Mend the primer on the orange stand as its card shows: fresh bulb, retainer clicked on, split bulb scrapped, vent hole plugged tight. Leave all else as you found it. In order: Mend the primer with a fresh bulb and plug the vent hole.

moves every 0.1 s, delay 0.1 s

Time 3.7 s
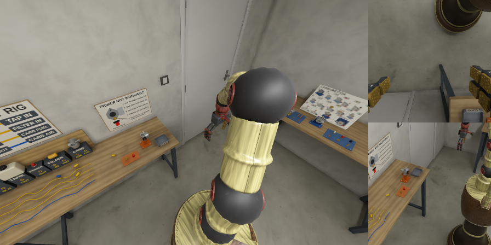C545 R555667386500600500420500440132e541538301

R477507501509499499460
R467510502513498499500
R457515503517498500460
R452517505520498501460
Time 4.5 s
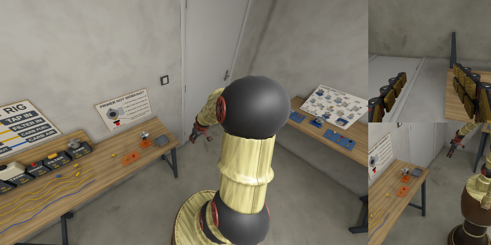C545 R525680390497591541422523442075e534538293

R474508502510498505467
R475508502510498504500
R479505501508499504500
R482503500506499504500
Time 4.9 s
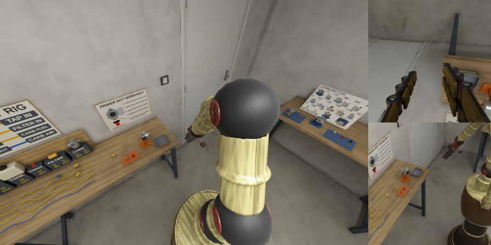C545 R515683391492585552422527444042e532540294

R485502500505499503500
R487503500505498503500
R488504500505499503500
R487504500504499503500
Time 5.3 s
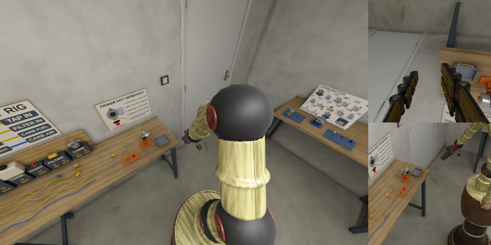C545 R510685392487581558421527445042e531542295

R488503501504499503500
R489503500504499503500
R488503500505499503500
R488503500505499503500
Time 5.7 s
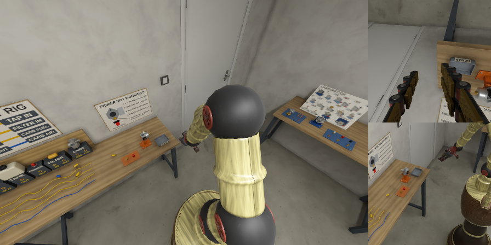C545 R505687392484577562421528445042e529544297

R488503500504499503500
R488504501504499503500
R489504501505500503500
R488504500505499503500
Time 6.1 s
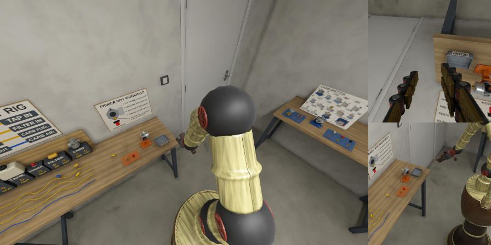C545 R500689393481572567420528447042e527546301

R487502500505499504500
R482504501506498505500
R471510503509498508500
R459515504513497512500
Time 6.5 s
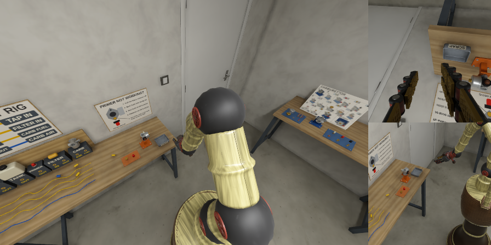C545 R491692394474564572419527448042e523551306

R453517504514496514500
R453516504514495515500
R456514504513495515500
R459514503512496515500
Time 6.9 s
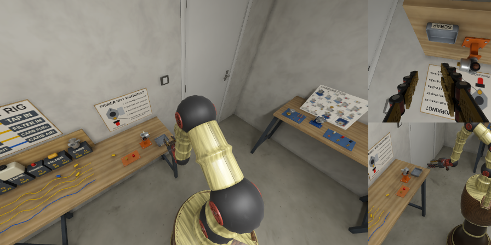C545 R473699396460544581417520448042e512567319

R460514503512496515500
R459515503511495516500
R458515503511494516500
R458514504510494516500
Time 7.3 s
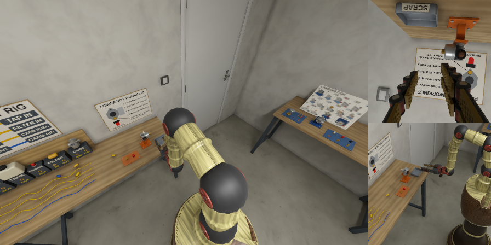C545 R456705397448521583417511446042e500587328

R463513502509495515500
R470510502507496513500
R480507500505497509500
R488503500503498506500
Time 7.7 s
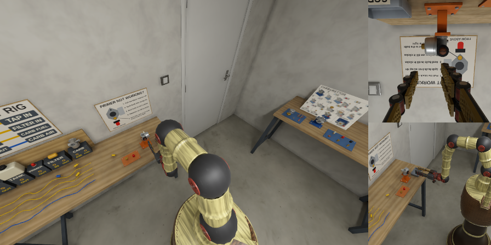C545 R444710398442503581419502442042e491603332

R495501500502498503500
R498500501501499502500
R500500501
R500499500
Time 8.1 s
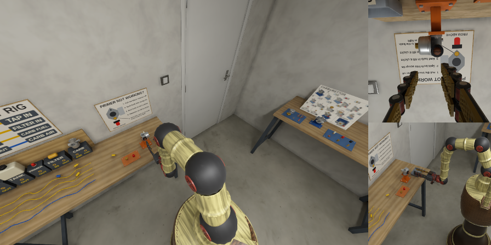C545 R442711398441500581419500441042e490607333

Re523508470
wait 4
R502498500
R503497500
hold
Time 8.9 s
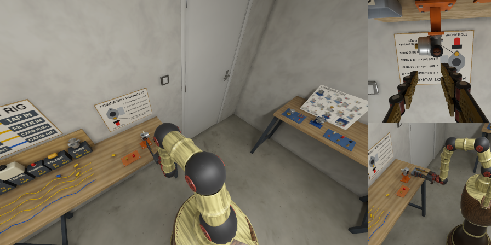C545 R442711398441500581419500441042e490607333

hold
hold
R497502502
R491506505
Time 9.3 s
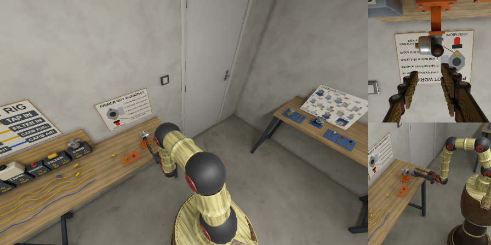C545 R441711399441500581419500441042e490607333

R483513509500499500500
R477516513
R478514514
R482508515
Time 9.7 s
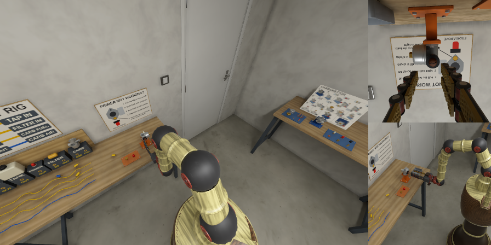C545 R433717403440500580420500440042e485614335

R487503514
R490500514
R492498513
R494498511500500500473
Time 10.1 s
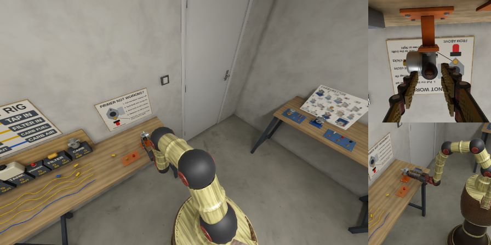C545 R428719409440500580420500440042e484616336

R496498507
hold
hold
hold
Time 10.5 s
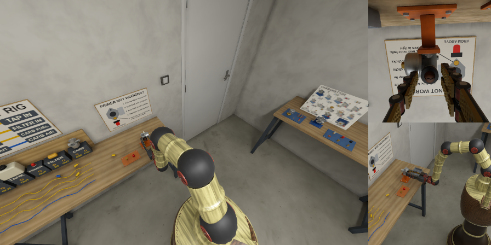C545 R426719411440500580420500440040e483616336

R501498500
hold
hold
hold
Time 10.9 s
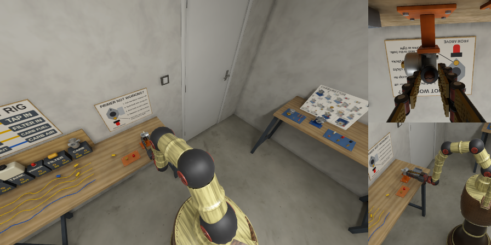C545 R426718411440500580420500440031e483616337

hold
R505498494
R509497489
R509497489
